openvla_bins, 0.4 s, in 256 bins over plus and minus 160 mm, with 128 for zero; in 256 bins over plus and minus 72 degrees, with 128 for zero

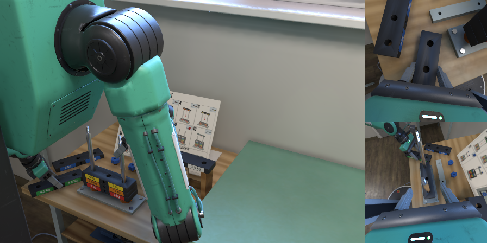R -185 85 1260, -55 52 65, 49 -43 76, 74. L -476 224 1467, 42 64 64, 53 41 -75, 56. Base. Camera 920, -1 -87 -48

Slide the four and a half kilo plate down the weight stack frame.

128 128 128 128 128 128 171 133 108 107 128 130 129 106 128 128 128
